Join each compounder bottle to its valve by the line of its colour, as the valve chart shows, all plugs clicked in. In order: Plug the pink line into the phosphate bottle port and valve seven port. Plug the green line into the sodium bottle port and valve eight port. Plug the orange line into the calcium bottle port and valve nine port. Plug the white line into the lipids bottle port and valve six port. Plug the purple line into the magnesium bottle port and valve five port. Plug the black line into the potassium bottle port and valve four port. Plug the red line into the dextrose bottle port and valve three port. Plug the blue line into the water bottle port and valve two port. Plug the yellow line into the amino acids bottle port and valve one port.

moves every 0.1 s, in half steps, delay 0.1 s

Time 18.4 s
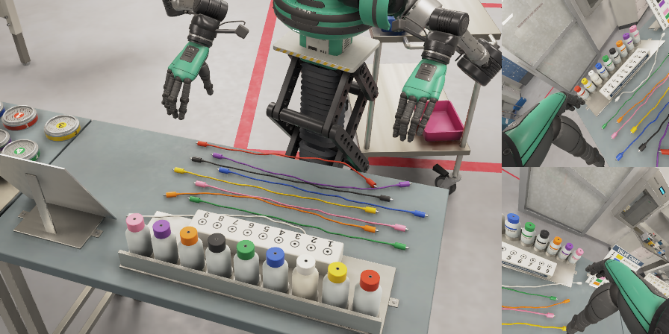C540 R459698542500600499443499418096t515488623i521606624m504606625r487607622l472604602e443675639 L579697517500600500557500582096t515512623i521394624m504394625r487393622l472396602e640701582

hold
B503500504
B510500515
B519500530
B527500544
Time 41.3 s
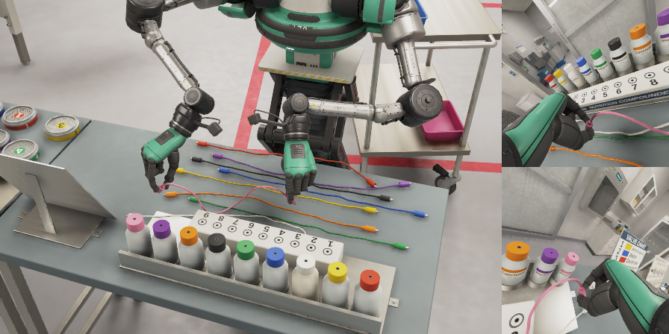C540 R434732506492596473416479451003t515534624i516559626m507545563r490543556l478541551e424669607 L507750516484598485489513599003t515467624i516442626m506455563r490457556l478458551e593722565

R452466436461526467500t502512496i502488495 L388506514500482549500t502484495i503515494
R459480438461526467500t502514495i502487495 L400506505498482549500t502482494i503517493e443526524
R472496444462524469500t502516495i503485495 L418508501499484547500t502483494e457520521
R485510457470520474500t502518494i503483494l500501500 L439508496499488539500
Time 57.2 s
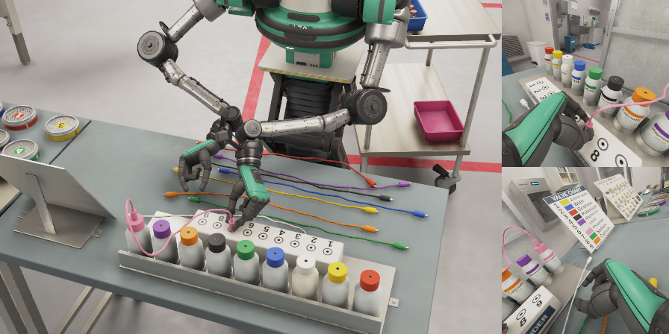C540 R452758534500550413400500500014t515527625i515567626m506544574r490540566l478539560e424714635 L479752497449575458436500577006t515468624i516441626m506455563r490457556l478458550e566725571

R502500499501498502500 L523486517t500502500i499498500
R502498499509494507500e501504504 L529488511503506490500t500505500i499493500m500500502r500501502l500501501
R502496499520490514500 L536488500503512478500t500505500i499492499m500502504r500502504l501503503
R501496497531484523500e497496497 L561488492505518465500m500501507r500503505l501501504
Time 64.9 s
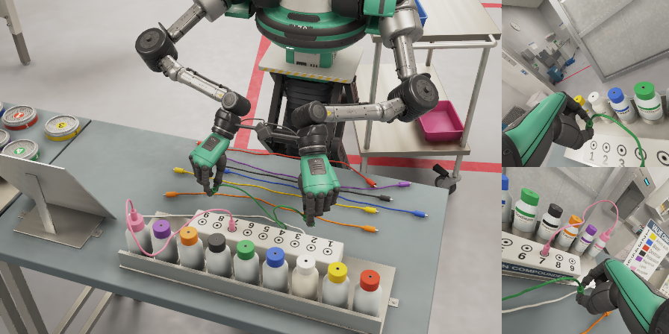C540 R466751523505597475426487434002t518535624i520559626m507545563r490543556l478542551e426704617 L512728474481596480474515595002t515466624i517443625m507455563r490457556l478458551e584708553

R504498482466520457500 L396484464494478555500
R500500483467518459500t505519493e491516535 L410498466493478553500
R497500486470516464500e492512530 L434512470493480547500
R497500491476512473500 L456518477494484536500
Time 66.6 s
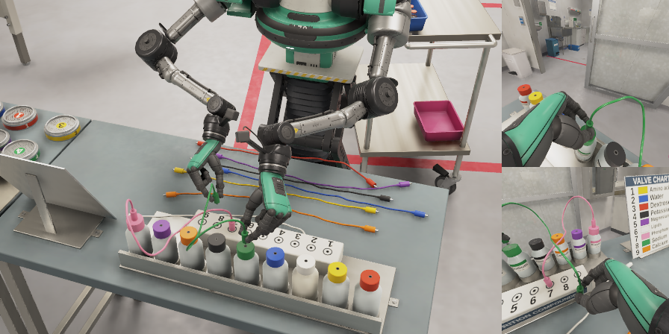C540 R467751518532576444413499450002t520535625i520558626m507545563r490543556l478542551e424710627 L488729464443575467451500587003t516467624i516442625m507455563r490457556l478458551e567709557

L500508500
L498506501
L501506502
L501506502
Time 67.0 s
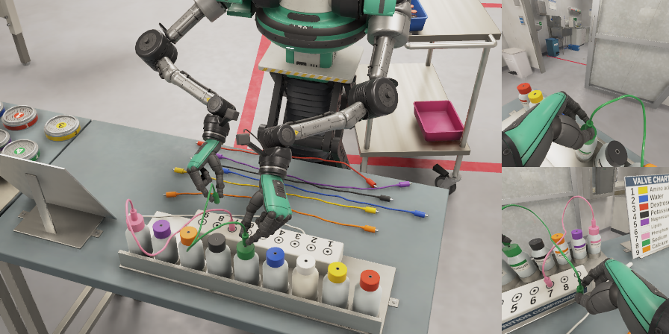C540 R467751518532576444413499450002t520535625i520558626m507545563r490543556l478542551e424710627 L488731464443575467451500587003t516467624i516443625m507455563r490457556l478458551e567710557

L500506500
L500506500t499490497i501509497
Lt499488496i502511496
Rt501519493i500478490 Lt499487496i502513496
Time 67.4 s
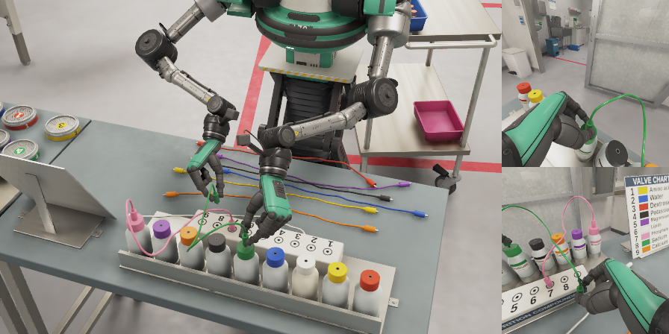C540 R467751518532576444413499450002t520535625i520558626m507545563r490543556l478542551e424710627 L488731464443575467451501587003t516467624i516443625m507455563r490457556l478458551e567710557

Lt500485495i503515494
Ri502480491 Lt500483495i503517494
Rt499519493i503481492 Lt500482494i503519493
hold
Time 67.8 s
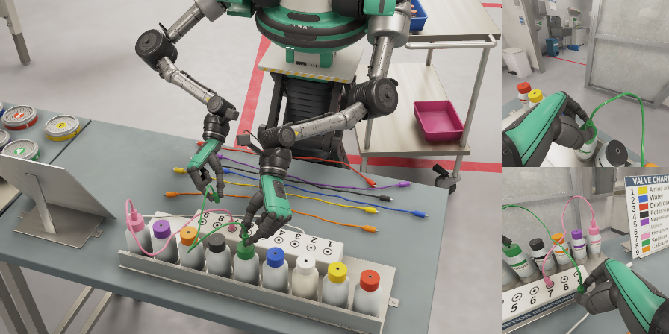C540 R467751518532576444413499450002t521535625i519558626m507545563r490543556l478542551e424710627 L488731464443575467451501587003t516467624i516443625m507455563r490457556l478458551e567710557

L500506500t501474489i505526487
L499512498t502472488i506528486
L497516499t502470487i506529485
Rt498519493 L498520501
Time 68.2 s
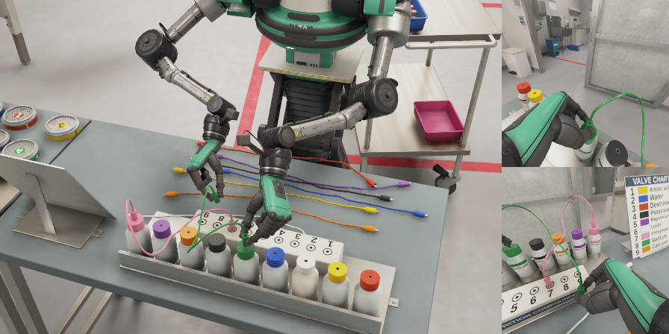C540 R467751518532576444413499450002t521535625i516558625m507545563r490543556l478542551e424710627 L488731464442575467451501587002t516466624i516444625m507455563r490457556l478458551e567710557

L501524502
L501528502
R499500498t498519493i504480492 L500528500
L498528501
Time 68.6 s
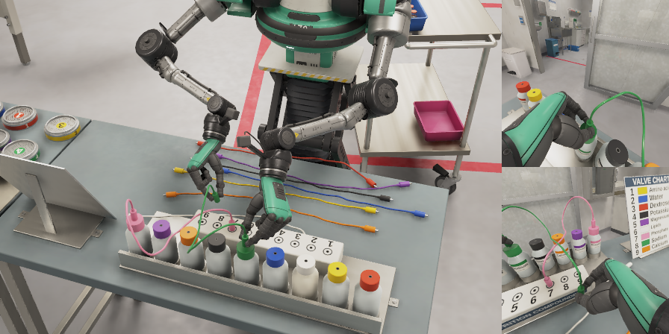C540 R467750518532576444413499450002t520535625i516558626m507545563r490543556l478542551e424710627 L488732464442574466451501587002t517466624i516443625m507455563r490457556l478458551e567710557

Rt497519493 L497520499
L500510500
L500504500
L499498498
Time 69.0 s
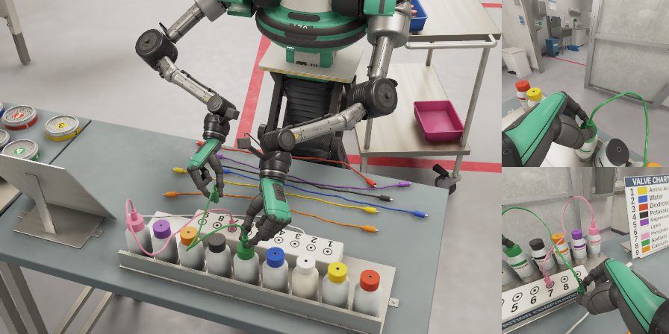C540 R467751518532576444413499450002t515535624i519559626m507545563r490543556l478542551e424710627 L488733464442575467451501587002t517466624i516444625m507455563r490457556l478458551e567710557

Rt504518494i501479491 L500496500
hold
L500498500t500474490i505525488
Rt507519493i494479490 Lt499483494i503518493l500500499
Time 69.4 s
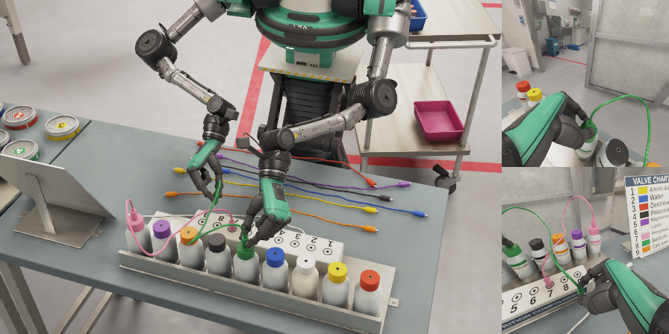C540 R467751518532577444413499450000t513536624i527556626m507545563r490543556l478542551e424710627 L488733464443575467451500587002t516466624i516444625m507455563r490457556l478458551e567710557

Lt499486496i503514495
Rt511518493
Ri502482493 Ll501500500
Rt503521493i503483493 Lt500485495
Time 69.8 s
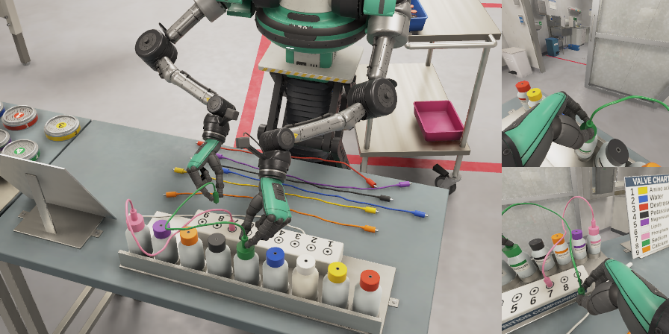C540 R467751518532576444413499450002t520534625i516557625m507545563r490543556l478542551e424710627 L488733464443575467451500587003t515467625i517443626m507455563r490457555l478458550e567710557

L500498500t500482494i501517493
Rt497520493i503481492 Lt501479492i502520491
Lt501482494i503518493
Rt496519493 Lt501485495i502514494
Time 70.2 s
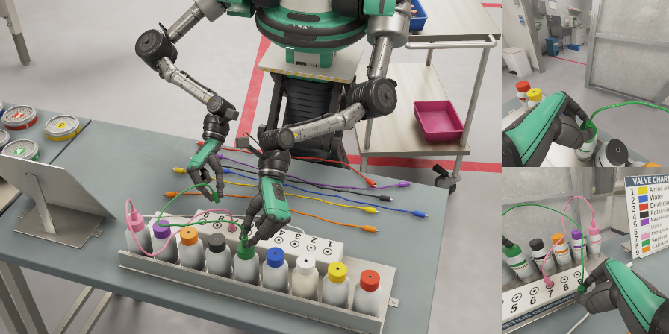C540 R467751518532576444413499450002t522535625i516558626m507545563r490543556l478542551e424710627 L487733464443575467451500587002t514467625i516443626m507455563r490457555l478458550e567710557

L502498499
hold
Rt496519493 Li503515495
Lt501488496i502511496
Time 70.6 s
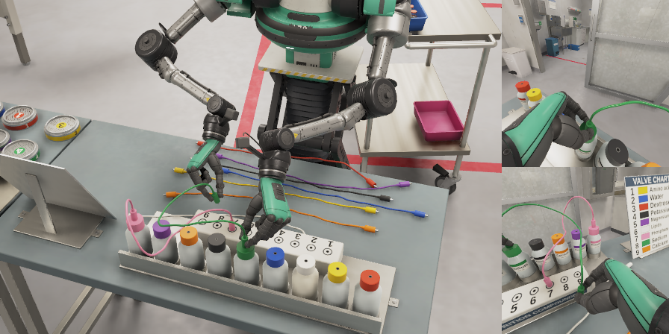C540 R467751518532576444413499450002t520535625i516558626m507545563r490543556l478542551e424710627 L487733464443575467451500587003t514467625i516443625m507455563r490457555l478458550e567710557

Lt500497499i500503499
Lt500501500i499499500
Lt500501500i500499500
L501500502t500501500i500498500
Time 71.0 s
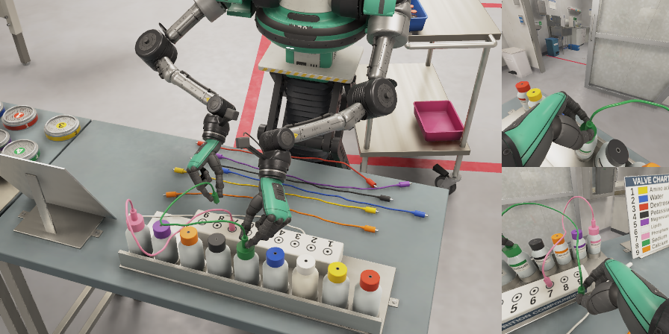C540 R467751518532576444413499450002t517535625i516558626m507545563r490543556l478542551e424710627 L488732464443575467451500587006t514469625i516442626m507455563r490457555l478458550e567710557

Lt500502500i500497500
Lt500505500i499493500m500500502r500501502l500501501
L500500500t501505500i499492500m500501505r500502504l500501503
Lt501503500m500501504r500503505l501502506
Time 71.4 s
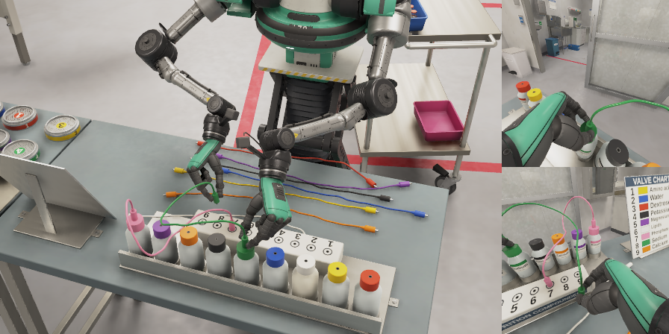C540 R467751518532576444413499450002t517535625i516558626m507545563r490543556l478542551e424710627 L488733464443575467451500587013t514474625i515436626m507456565r490458557l478459552e567710557

Lm500501507r500502506l501501504
Rt499519493i504479491 Lt500499500m499500504r500501503l501503504
Lm499499504r500500502l500501504
Lm500500502r500500502l500501503
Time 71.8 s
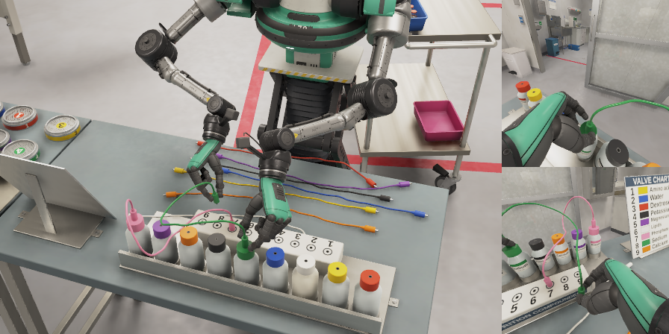C540 R467751518532576444413499450002t516535625i517558626m507545563r490543556l478542551e424710627 L488733464443575467451500587015t515474625i515432626m506456571r490460563l479461557e567710557

L503498501m500500502r500500502e507496495
L506496504m500500502r500500502
L516490509m500500502r500500502
Rt504519494i502480492 L524488515m500500502
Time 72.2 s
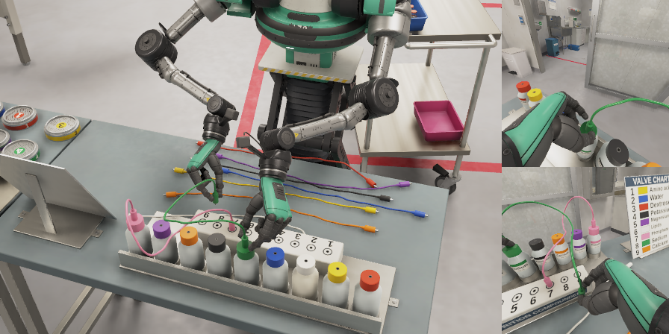C540 R467751518532576444413499450002t513535624i518558626m507545563r490543556l478542551e424710627 L489732465443575467451500587014t515474625i515432626m506457573r490460565l478461559e569710557

R501498496500506500500 L525492523499498503500
R500496489500512500500 L523504534498498505500
R504490482500518500500t506519493i497480491 L529518558495498510500
R506486475498522501500t508519493 L537528576492496513500
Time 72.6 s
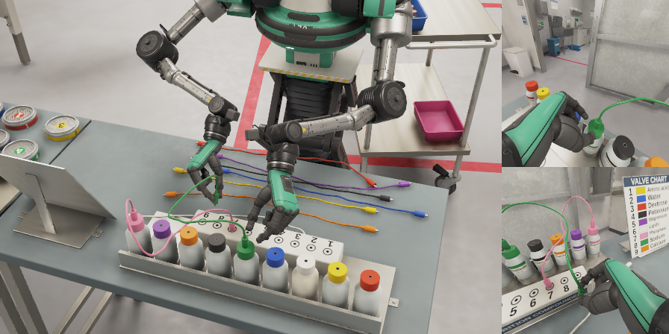C540 R467750516529576442411500455000t512536624i524556626m507545563r490543556l478542551e426711624 L493732470441573466450500587014t515473625i515432626m506457574r490460566l478461559e578718560

R514482474498524501500 L544536589492496513500e580562553
R519482474500526500500t510519493i496480490 L545540592492496513500e580554559
R518488473500526500500 L544546595492496513500e577548564
R514496468498524501500t511519493i496479490 L543550593492496513500e573542570
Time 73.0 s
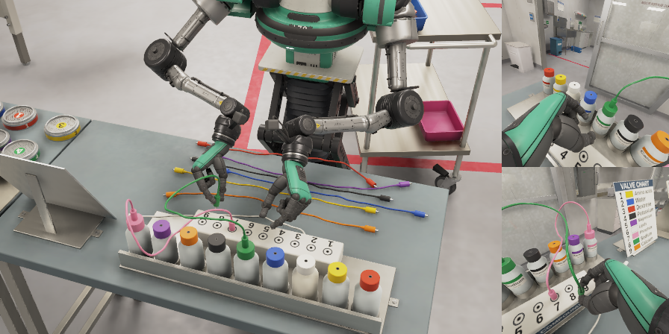C540 R470747510517576437404500473000t513535624i525556625m507545563r490543556l478542551e434714615 L503740491435564459447500585014t515473625i515432626m506457574r490460566l478461559e594729572

R505506466501524502500 L542554589492496513500e568534574
R500508468500524500500 L538554584492496513500e562526574
R496508472498524501500i500481492 L531552572492496513500e551518567
R497510478498522501500 L526550557491496512500
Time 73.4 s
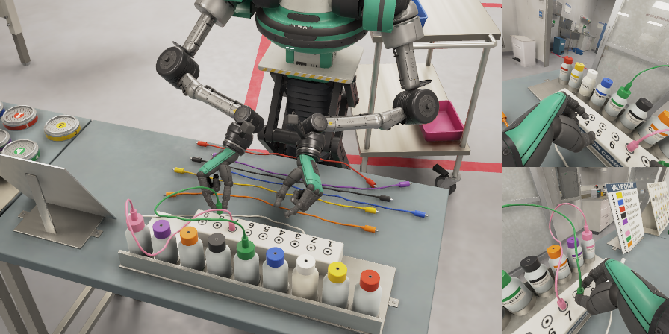C540 R469748503506576435401500490003t522533625i519557625m507545563r490543556l478542551e444715607 L511750507431555454444499583014t515473625i515432626m506457574r490460566l478461559e606735587

R497506484500518500500t500521493i501482493 L518542538493498511500
R497504491500512500500t499521493i499481492 L510534524
R497502492500508500500 L504520511499500503500
L501510504499498503500
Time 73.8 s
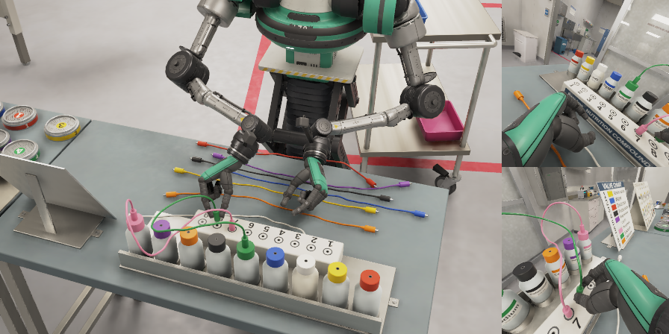C540 R469750501500576435400499499002t521535625i517558626m507545563r490543556l478542551e449715604 L514757513429550451443499582014t515473625i515432626m506457574r490460566l478461559e610736594

hold
L500500500500500500500
Rt498519493i503481492
hold
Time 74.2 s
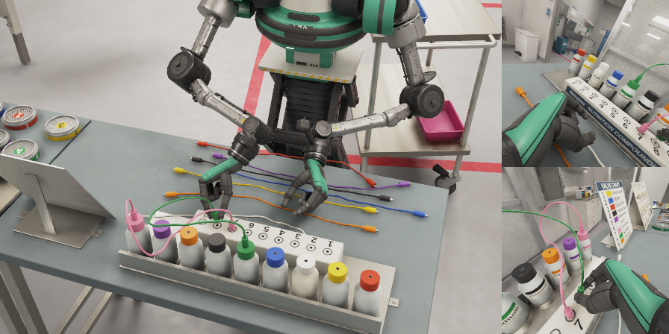C540 R469750500500576435400500500002t521535625i516558626m507545563r490543556l478542551e449715603 L514758513428550451443499582014t515473625i515432626m506457574r490460566l478461559e610737594

L500500500
hold
R500498500503500501500
R500498500508500504500t497519493
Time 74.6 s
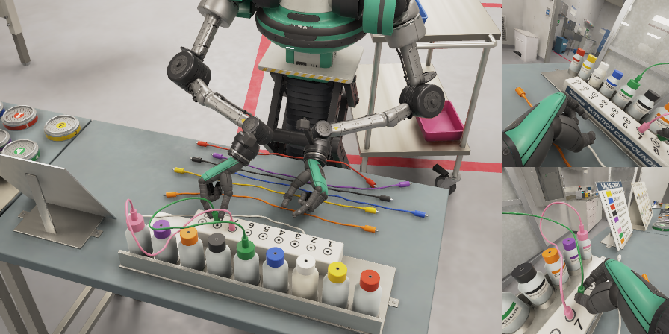C540 R469750500499576435400499500002t521535625i516558626m507545563r490543556l478542551e449715603 L514758513428550451443499582014t515473625i515432626m506457574r490460566l478461559e610737594

R501498497511500507500
R501500497513500508500
R502500499516500509500
R502500499516500509500
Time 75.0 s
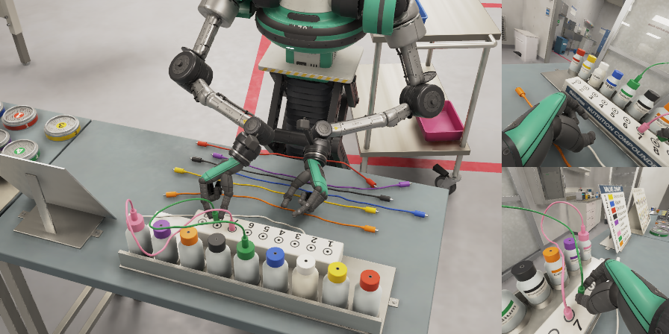C540 R469750500495582443400494500002t518535625i516558626m507545563r490543556l478542551e451713600 L514758513429550451443499582014t515473625i515432626m506457574r490460566l478461559e610737594

R502500499513500506500
R502500499508500504500
hold
Rt498519493i504480492
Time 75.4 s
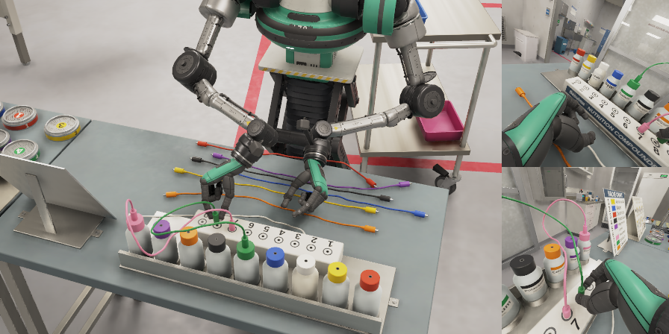C540 R469750500492585448400491499002t518535625i516558626m507545563r490543556l478542551e453712598 L514758513428550451443499582014t515473625i515432626m506457574r490460566l478461559e610737594

hold
hold
hold
R500500500499500496500t504519493i501479491
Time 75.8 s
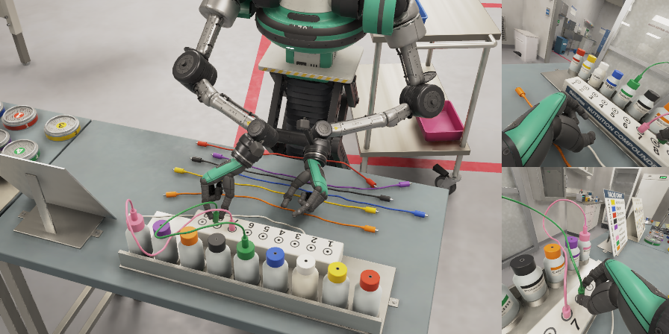C540 R469750500492585448400491499001t513536624i519558626m507545563r490543556l478542551e453712598 L514758513428550451443499582014t515473625i515432626m506457574r490460566l478461559e610737594

R499502498500500494500e494496500
R499504498
R499504498499500498500t509517494i491481491
R502506499t508514495i490488494
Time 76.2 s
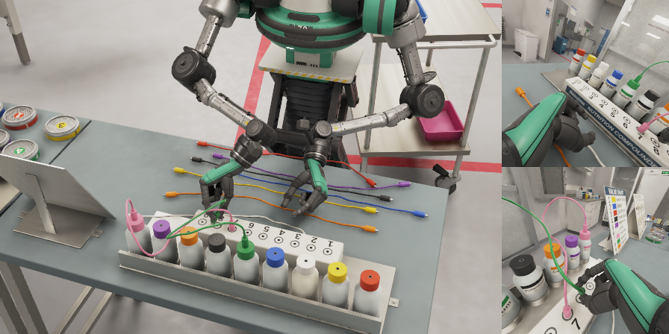C540 R469751500495585448400493499000t509541622i529553625m507545563r490543556l478542551e453711598 L514758513428550451443499582014t515473625i515432626m506457574r490460566l478461559e610737594

R500506500
R501506502t510513496
R499506503t509511497i499485494
Rt509514496i501483493
